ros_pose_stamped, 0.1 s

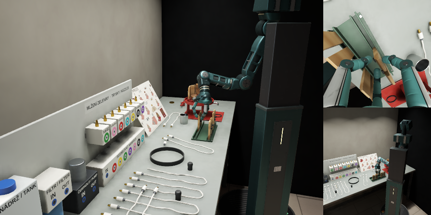R 67 403 106, 7 12 -99, 100 1 7, 30, tips 0 -23 153, 20 11 153, -21 12 153. Base. Camera -1422 967 637, 94 -20 -29, -21 -98 -1
pose: {position: {x: 0.0674, y: 0.4034, z: 0.1064}, orientation: {x: -0.701, y: -0.710, z: -0.066, w: 0.018}}
gripper: {position: 0.0298}
thumb: {thumb_x: 0.0000, thumb_y: -0.0226, thumb_z: 0.1530}
index: {index_x: 0.0198, index_y: 0.0114, index_z: 0.1528}
middle: {middle_x: -0.0209, middle_y: 0.0121, middle_z: 0.1530}
base: {forward: 0.0000, left: 0.0000, turn_left: 0.000}

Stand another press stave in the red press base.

pose: {position: {x: 0.0674, y: 0.4036, z: 0.1043}, orientation: {x: -0.701, y: -0.710, z: -0.067, w: 0.019}}
gripper: {position: 0.0240}
thumb: {thumb_x: 0.0000, thumb_y: -0.0206, thumb_z: 0.1520}
index: {index_x: 0.0178, index_y: 0.0104, index_z: 0.1518}
middle: {middle_x: -0.0181, middle_y: 0.0107, middle_z: 0.1532}
